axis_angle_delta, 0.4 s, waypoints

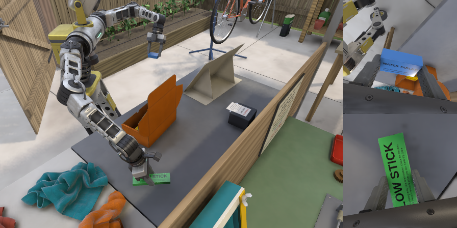R 431 -650 872, 34 3 -94, 9 -100 0, 42. L 384 162 1024, -16 -44 -88, 94 -34 0, 64. Base. Camera 521 -1191 1659, -1 77 -64, 100 2 0

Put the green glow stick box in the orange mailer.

right position: -1.1 5.5 8.2; rotation: -0.01 0.00 1.00 22.7; gripper: 3.9
left position: 0.0 0.0 0.0; gripper: 6.2
